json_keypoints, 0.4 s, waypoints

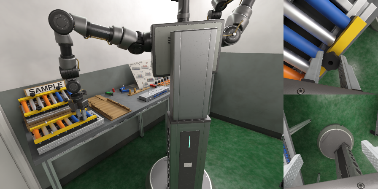R 318 -283 423, 0 0 -100, -62 -78 0, 110. L -64 619 96, 0 0 -100, -38 -92 0, 29. Base. Camera -807 224 525, 93 3 -38, 1 -100 -7
{"right": {"points": [317.7, -283.5, 543.2, 358.1, -232.4, 423.2, 277.5, -334.4, 423.1]}, "left": {"points": [-64.2, 619.6, 216.4, -73.4, 596.6, 96.4, -54.8, 641.9, 96.3]}, "base": [0.0, 0.0, 0.000]}

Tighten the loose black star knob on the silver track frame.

{"right": {"points": [317.5, -283.7, 543.4, 357.8, -232.7, 423.4, 277.2, -334.7, 423.3]}, "left": {"points": [-65.4, 620.0, 216.2, -71.1, 611.4, 96.2, -59.6, 627.8, 96.2]}, "base": [0.2, 0.0, 0.000]}
